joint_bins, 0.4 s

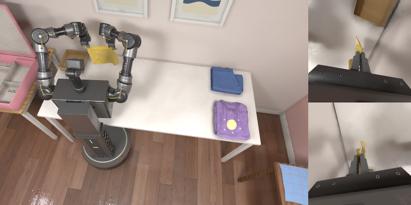R joints 142 16 -119 97 -71 40 75, 519 -155 1131, 14 -2 -99, -99 -3 -14, 6. L joints 140 4 -116 88 -68 43 83, 524 58 1132, 14 -2 -99, 99 1 14, 4. Torso joints 643. Base. Camera -659 -468 2344, 48 -2 -88, 2 -100 4

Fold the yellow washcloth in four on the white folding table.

136 129 124 129 130 136 138 16 134 123 123 121 128 136 114 0 127 128 128 128
